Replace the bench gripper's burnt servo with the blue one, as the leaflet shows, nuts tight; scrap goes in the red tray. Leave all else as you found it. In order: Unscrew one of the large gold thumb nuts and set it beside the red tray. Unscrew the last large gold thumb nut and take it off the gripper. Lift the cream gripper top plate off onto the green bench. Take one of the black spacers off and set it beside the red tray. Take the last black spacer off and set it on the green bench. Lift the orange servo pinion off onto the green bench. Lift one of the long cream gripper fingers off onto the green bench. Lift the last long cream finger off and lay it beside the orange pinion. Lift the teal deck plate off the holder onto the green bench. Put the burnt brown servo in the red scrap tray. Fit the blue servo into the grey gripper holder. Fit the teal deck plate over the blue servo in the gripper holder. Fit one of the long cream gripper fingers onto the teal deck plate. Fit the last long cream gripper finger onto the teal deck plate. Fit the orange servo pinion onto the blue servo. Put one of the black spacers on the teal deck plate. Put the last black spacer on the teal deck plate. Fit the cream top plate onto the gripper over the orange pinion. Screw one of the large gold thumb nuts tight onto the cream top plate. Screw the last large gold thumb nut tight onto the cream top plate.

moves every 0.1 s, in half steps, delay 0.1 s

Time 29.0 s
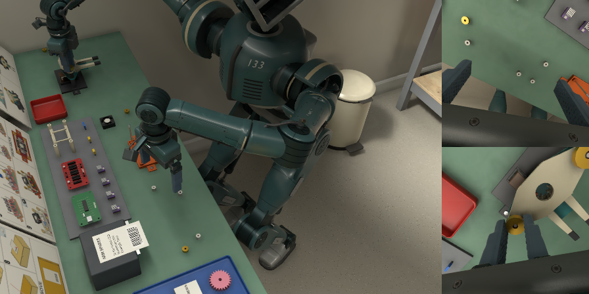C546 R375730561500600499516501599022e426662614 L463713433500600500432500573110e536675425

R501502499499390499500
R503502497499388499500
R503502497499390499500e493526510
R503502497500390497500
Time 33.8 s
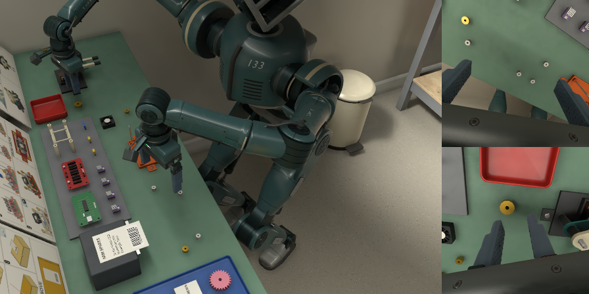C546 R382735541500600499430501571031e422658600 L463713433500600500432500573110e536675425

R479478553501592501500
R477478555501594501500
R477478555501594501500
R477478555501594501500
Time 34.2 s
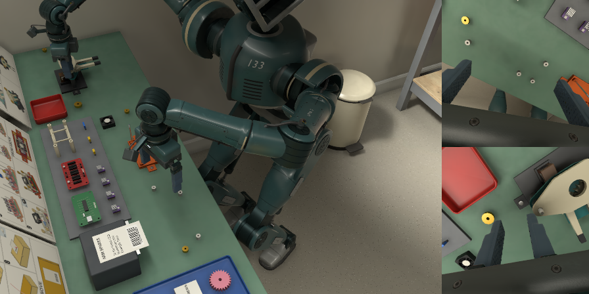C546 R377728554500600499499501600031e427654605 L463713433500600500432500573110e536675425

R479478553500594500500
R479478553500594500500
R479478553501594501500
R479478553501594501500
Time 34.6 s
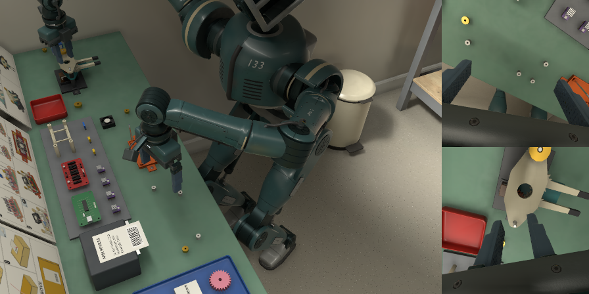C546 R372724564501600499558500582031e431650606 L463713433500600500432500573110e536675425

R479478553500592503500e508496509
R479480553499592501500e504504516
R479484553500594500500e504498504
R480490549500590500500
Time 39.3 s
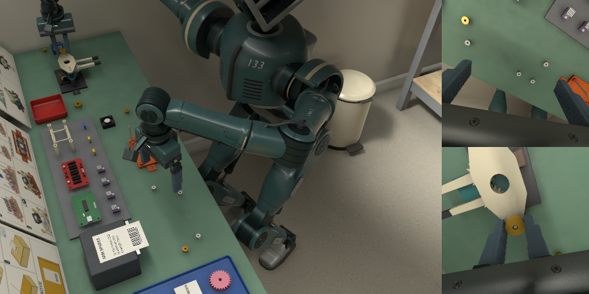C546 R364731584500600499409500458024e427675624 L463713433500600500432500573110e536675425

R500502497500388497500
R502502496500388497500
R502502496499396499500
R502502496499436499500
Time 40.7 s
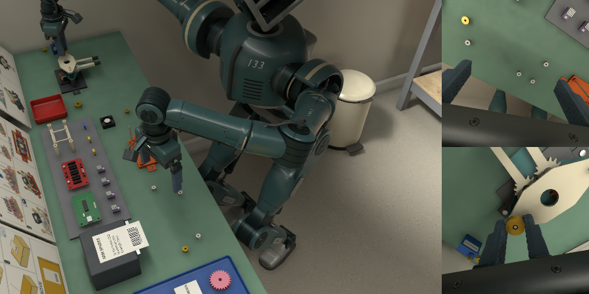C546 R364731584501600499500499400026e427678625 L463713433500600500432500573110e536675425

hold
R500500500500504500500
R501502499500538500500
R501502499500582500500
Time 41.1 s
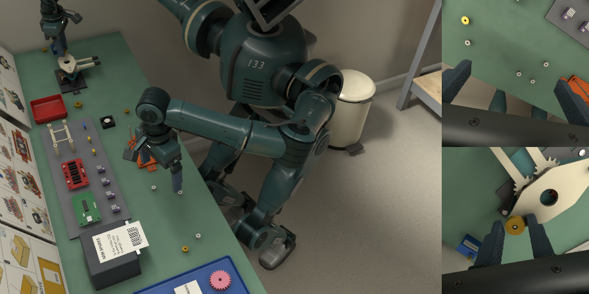C546 R364731584501600499498499400031e427678625 L463713433500600500432500573110e536675425

R501500499500606500500
R500500500500610500500
R500500500500612500500
R500500500500610500500
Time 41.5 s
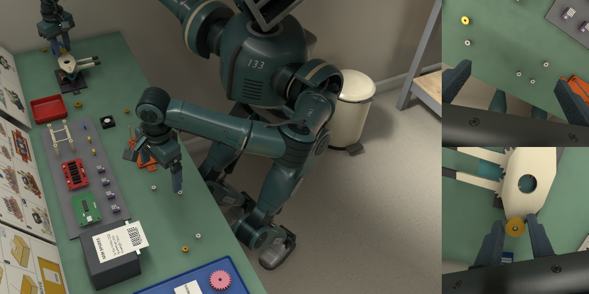C546 R364731584501600499441499419031e427675624 L463713433500600500432500573110e536675425

R500500500501612501500
R500500500501612501500
R500498500500610500500e502488496
R500498500500612500500
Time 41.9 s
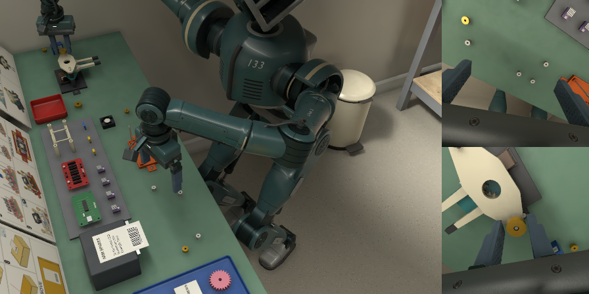C546 R364732584501600499400501500031e428672623 L463713433500600500432500573110e536675425

R500500500500612500500
R500500500501612501500
R499500501501612501500
R499500501500610500500
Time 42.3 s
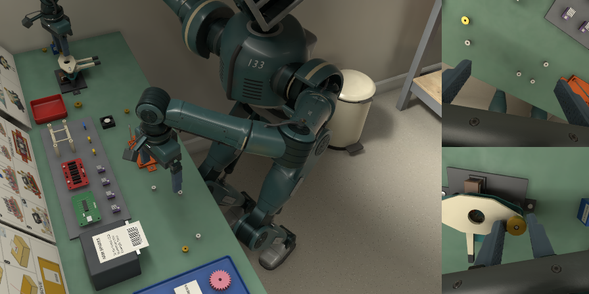C546 R364731584501600498427502568031e428668621 L463713433500600500432500573110e536675425

R500500500500612500500
R500500500501612501500
R500500500501610501500
R500500500500612500500
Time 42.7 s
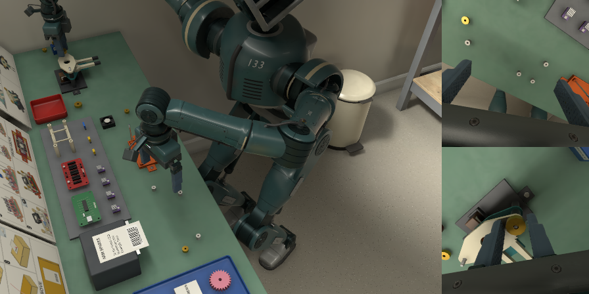C546 R364732584501600498502502600031e429663618 L463713433500600500432500573110e536675425

R500498500500612500500
R500498500500612500500
R500498500501612501500
R500500500501610501500
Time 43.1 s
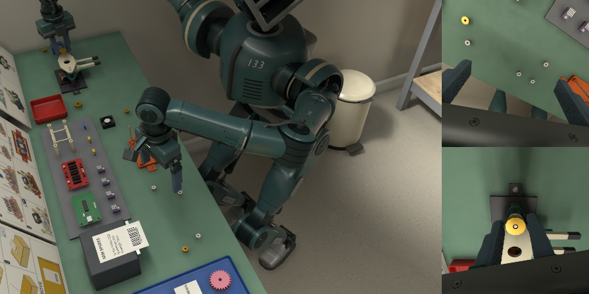C546 R364731584501600498583500556031e430657613 L463713433500600500432500573110e536675425

R500500500500610500500
R500500500500610500500
R500498500500612500500
R500498500501608501481
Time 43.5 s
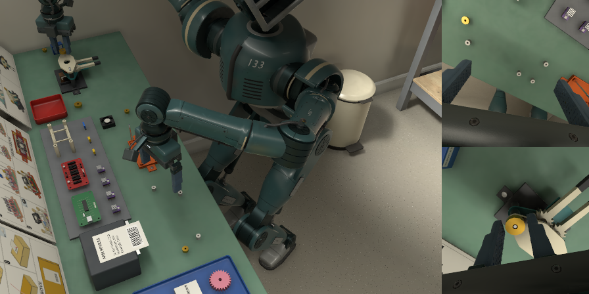C546 R364732584501600499597498475031e430651606 L463713433500600500432500573110e536675425

R499498501501574501500
R500500500500528500500
hold
R500500500499496501500
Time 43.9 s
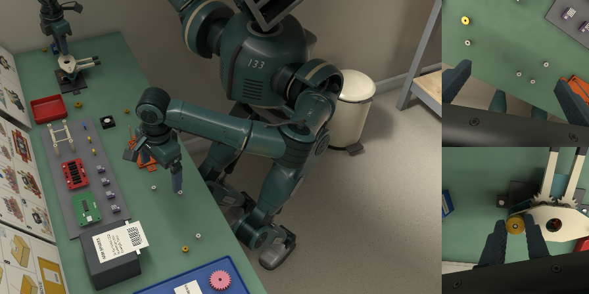C546 R364731584501600499570498429024e431647600 L463713433500600500432500573110e536675425

R500500500499462499500
R500500500499418499500
R500502500499394499500
R500502500499390499500
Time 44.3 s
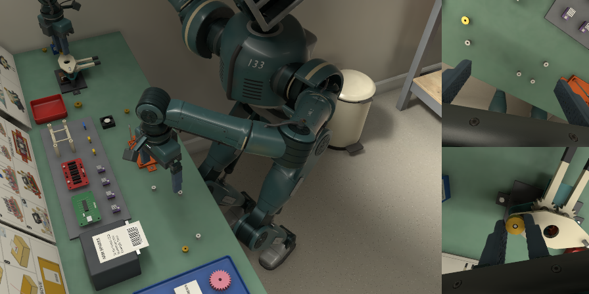C546 R364731584501600499588499453024e430649603 L463713433500600500432500573110e536675425

R500502500499390499500
R500502500499388499500
R500502500499388499500
R500502500499390499500
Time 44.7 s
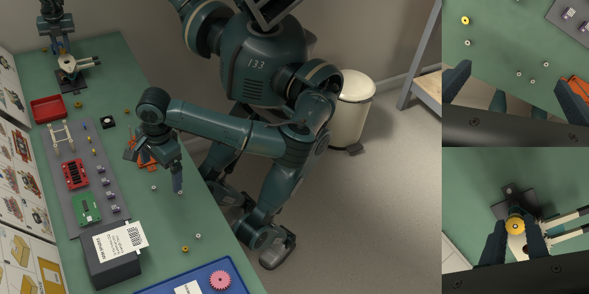C546 R364731584501600498594500535024e430655611 L463713433500600500432500573110e536675425

R500502500500388500500
R500502500500388500500
R500502500500388500500
R500502500500388500500
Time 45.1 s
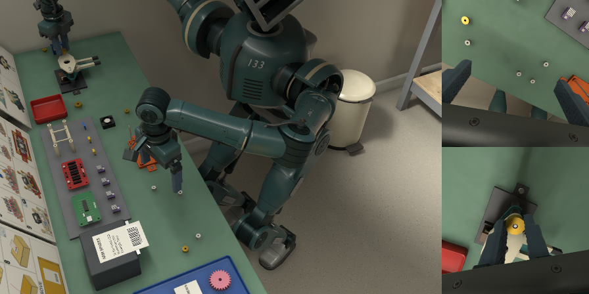C546 R364731584501600498536501593024e429661617 L463713433500600500432500573110e536675425

R501504499500390497500
R500504497500390497500
R500504497500388500500
R500504497499390499500
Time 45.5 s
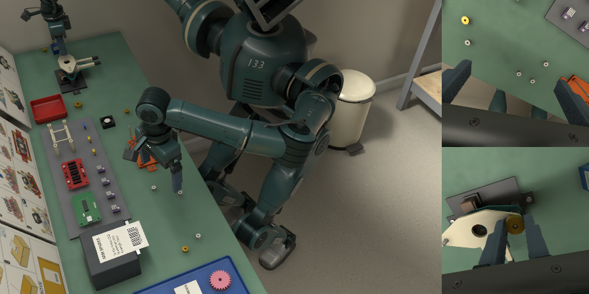C546 R364731584501600499454502589024e428666620 L463713433500600500432500573110e536675425

R500504497499388499500
R500504497499388499500
R500504497499390499500
R502504496499388499500
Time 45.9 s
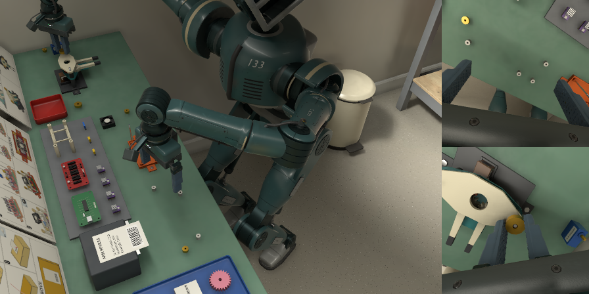C546 R364731584501600499403501525024e428671622 L463713433500600500432500573110e536675425

R502504496497388497500
R502504496497388497500
R502504496497388497500
R502504496499388499500
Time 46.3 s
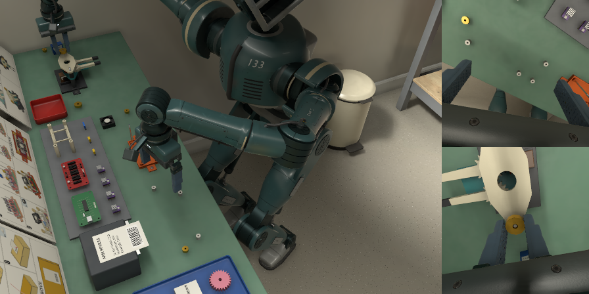C546 R364731584500600499417500444024e427675624 L463713433500600500432500573110e536675425

R502504496499388499500
R502504496499392499500
R502504496500426497500
R502504496500472497500
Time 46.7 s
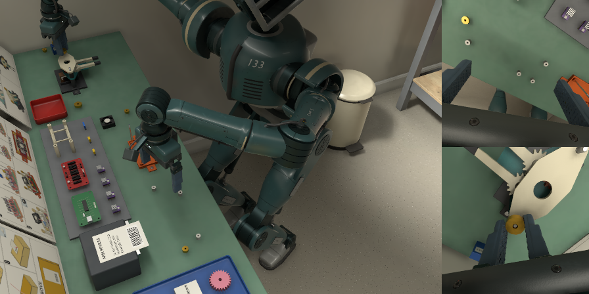C546 R364731584500600499477499403024e427677625 L463713433500600500432500573110e536675425

R502504496499494499500
hold
hold
R500500500500500500500
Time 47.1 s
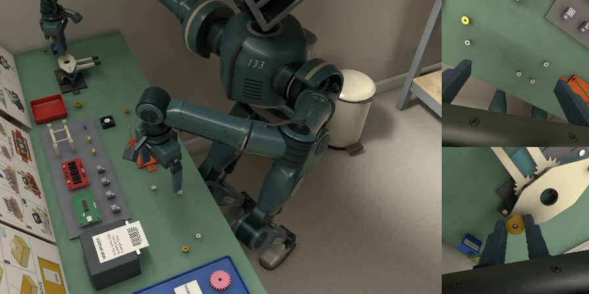C546 R364731584501600499500499400024e427677624 L463713433500600500432500573110e536675425

hold
hold
hold
R499500499500500500510
R499500499500500500507
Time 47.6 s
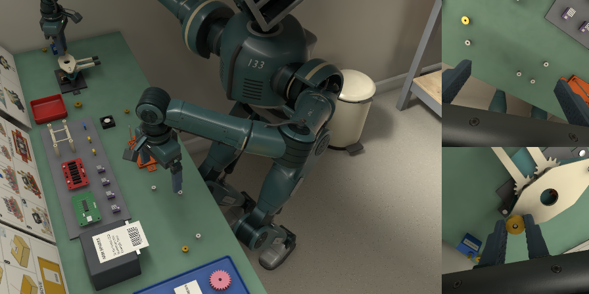C546 R364731584501600499500499400024e427677624 L463713433500600500432500573110e536675425

hold
hold
R501500501500502500500
R503502500500532500500
R503504497500576500500
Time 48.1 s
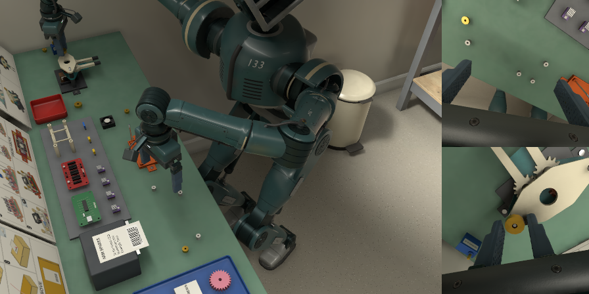C546 R363731584501600499500499400031e427677624 L463713433500600500432500573110e536675425

R500502497500602500500
R500500500500608500500
R500500500500612500500
R500500500500612500500
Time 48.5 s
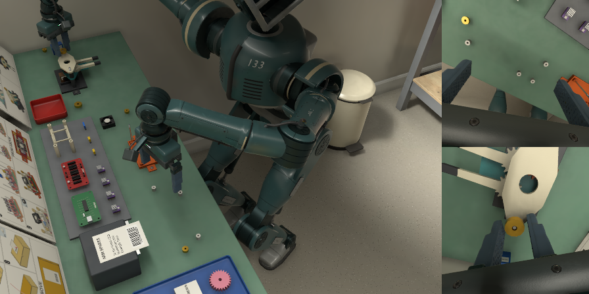C546 R364731584501600499445499417031e427675624 L463713433500600500432500573110e536675425

R500500500500610500500
R501500501500612500500
R500498500501612501500
R500498500501610501500e503486494
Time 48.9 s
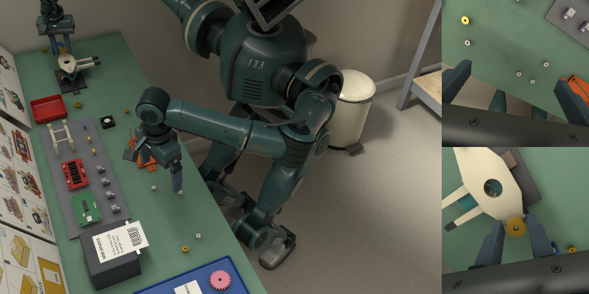C546 R364731584501600498400501497031e428671623 L463713433500600500432500573110e536675425

R500500500500612500500
R499502501500612500500
R499500501500612500500
R500498500501610501500
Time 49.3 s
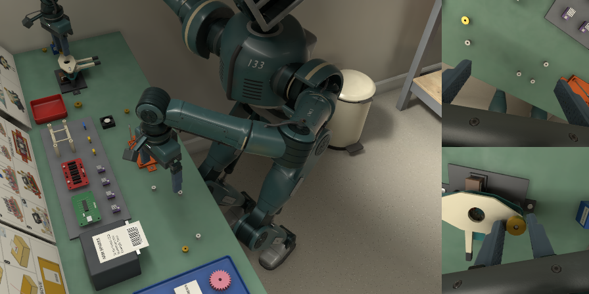C546 R364731584501600498431502573031e428667621 L463713433500600500432500573110e536675425

R500498500501610501500
R500500500500612500500
R500500500500612500500
R500500500500610500500
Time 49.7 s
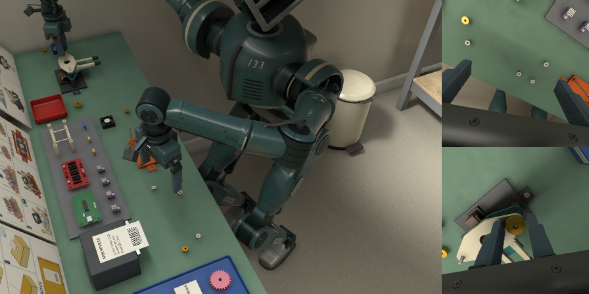C546 R364731584501600498509502600031e429662617 L463713433500600500432500573110e536675425

R500500500500612500500
R500500500500610500500
R500498500501612501500
R500498500501612501500
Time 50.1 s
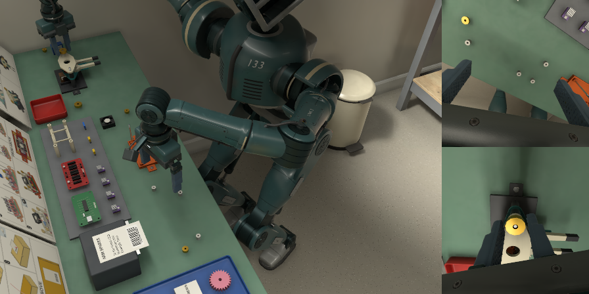C546 R364731584501600498580500559031e430656612 L463713433500600500432500573110e536675425

R500500500500610500500
R500500500500610500500
R500500500500610500500e502484476
R500498500500612500481e500488483
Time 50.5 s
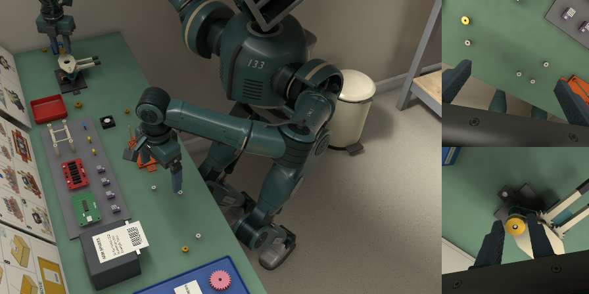C546 R364731584501600498598499480031e431650605 L463713433500600500432500573110e536675425

R500500500500582500500
R500500500500538500500
hold
hold
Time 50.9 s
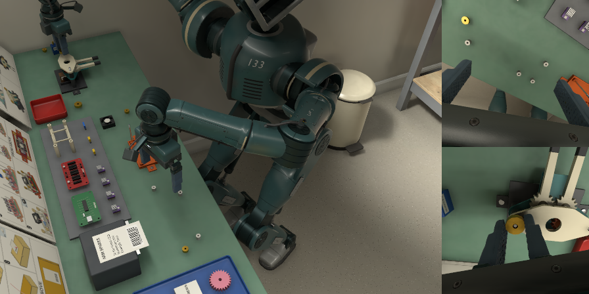C546 R364731584501600498570498429024e431648602 L463713433500600500432500573110e536675425

R500500500500470500500
R500502500500424500500
R500502500500396500500
R500502500500390500500
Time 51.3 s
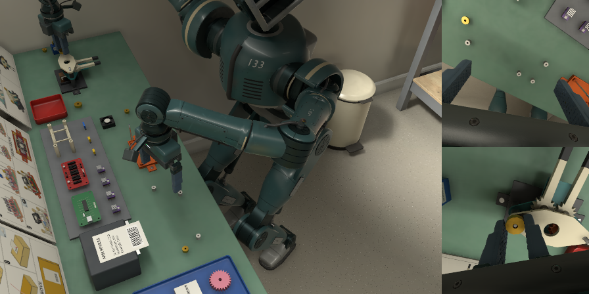C546 R364731584501600499581498441023e430650604 L463713433500600500432500573110e536675425

R500502500499388499500
R500502500499390499500
R500502500499390499500
R500502500500388500500
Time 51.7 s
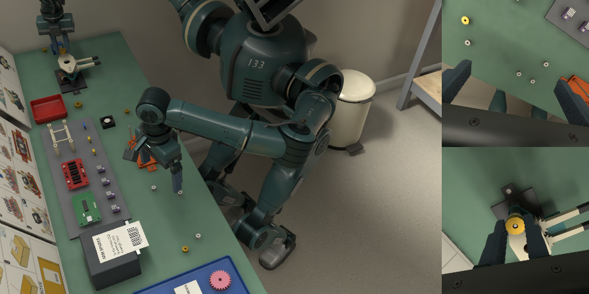C546 R364731584501600498598499521023e430655612 L463713433500600500432500573110e536675425

R500502500500390500500
R500502500499388499500
R501502499499390499500
R501502499500388500500
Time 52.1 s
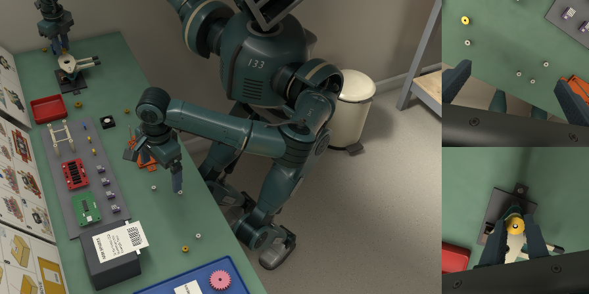C546 R364731584501600498540501592023e429661617 L463713433500600500432500573110e536675425

R501504499500388500500
R501504499499388499500
R501504499500390497500
R501504499499390499500
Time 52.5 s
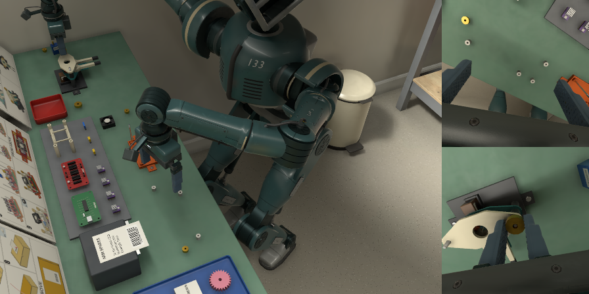C546 R364731584500600498458502591023e428667621 L463713433500600500432500573110e536675425

R500504497499390499500
R500504497499388499500
R500504497499388499500
R500504497499390499500
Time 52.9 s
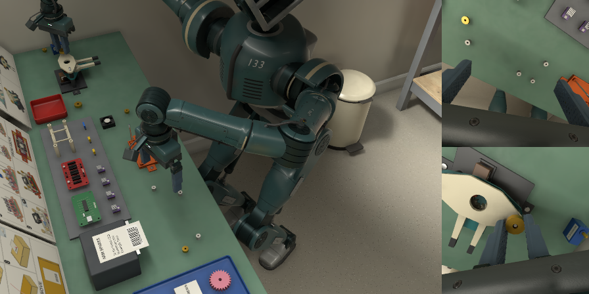C546 R364731584501600499404501528023e428671622 L463713433500600500432500573110e536675425

R500504497499388499500
R502504496499388499500
R502504496499388499500
R501504499499388499500
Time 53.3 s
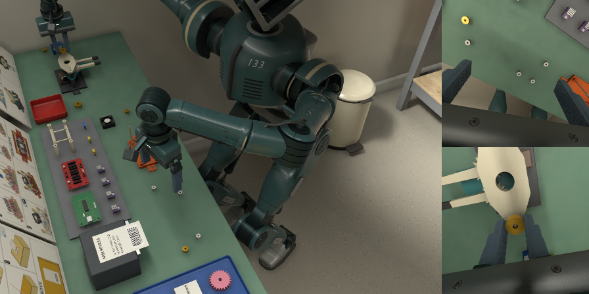C546 R364730584500600499415500448023e427674624 L463713433500600500432500573110e536675425

R499504499499388499500
R499504499499390499500
R499504499499418499500
R497504497499464499500
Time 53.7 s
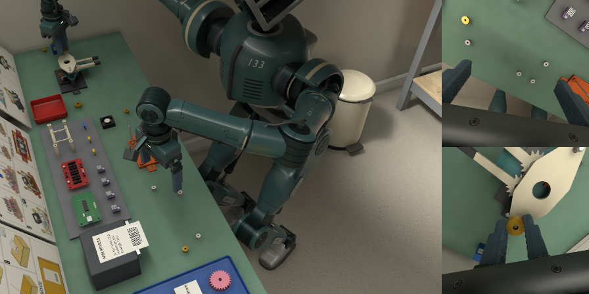C546 R364730584501600499483499401022e427677624 L463713433500600500432500573110e536675425

hold
hold
R499502499500500500500
hold
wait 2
